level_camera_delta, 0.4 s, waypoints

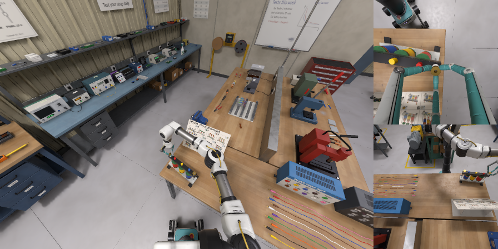R -142 952 545, 0 100 0, -51 0 86, 22, tips 0 -18 198, 15 8 199, -15 9 199. Base. Camera 1137, 0 73 68, 100 0 0

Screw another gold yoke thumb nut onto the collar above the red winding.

R500509499500500500485t500507498i487495496m513492495 B500500500
